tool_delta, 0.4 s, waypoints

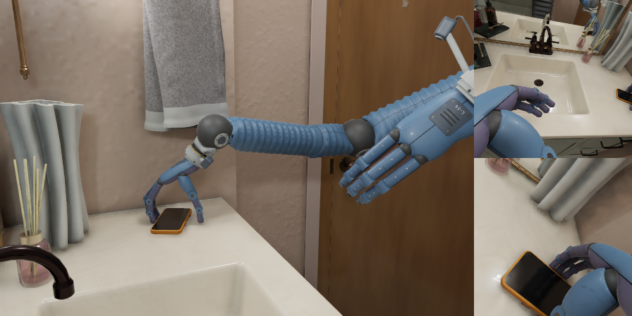R -155 373 929, 1 100 -5, -99 1 10, 103, tips 15 -17 141, 23 100 142, 6 101 142, -10 101 137. L 213 149 580, -22 64 73, 78 -34 53, 116, tips 15 27 139, 23 -111 142, 6 -111 142, -11 -111 137. Camera 389, 0 23 97, 100 2 0

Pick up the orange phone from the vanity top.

R476422500503503469499t500500500i500499500m500498500r500499500 L500500500500500500500
